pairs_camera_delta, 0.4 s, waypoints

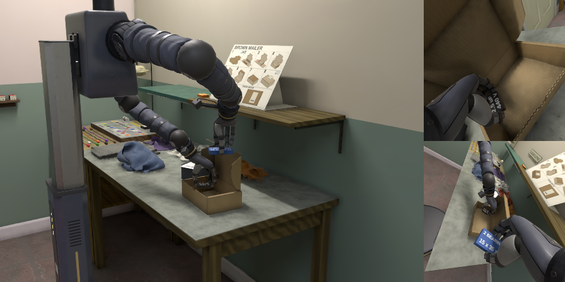R 28 25 1448, 0 97 24, -12 -24 96, 38, tips 15 17 125, 21 70 125, 4 70 125, -13 69 122, -27 67 109. L -30 181 1771, -1 97 24, -99 2 -12, 45, tips 15 -16 124, 21 -76 125, 4 -77 125, -12 -70 121, -28 -72 109. Base. Camera 651, 0 -97 -24

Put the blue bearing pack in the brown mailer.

R: position x=+0 y=+0 z=+0 grip=-15 thumb thumb_x=+0 thumb_y=+15 thumb_z=-3 index index_x=+0 index_y=-8 index_z=-2 middle middle_x=+0 middle_y=-4 middle_z=-1 ring ring_x=+1 ring_y=-2 ring_z=-1 little little_x=+0 little_y=+0 little_z=+0 | L: position x=+0 y=+32 z=+9 rotation rx=+0.0 ry=-0.1 rz=-0.3 grip=-15 thumb thumb_x=+2 thumb_y=-13 thumb_z=-2 index index_x=+0 index_y=+9 index_z=-1 middle middle_x=-1 middle_y=+5 middle_z=-1 ring ring_x=+0 ring_y=-1 ring_z=+0 little little_x=+0 little_y=+0 little_z=+0 | base forward=+0 left=+0 turn_left=+0.0
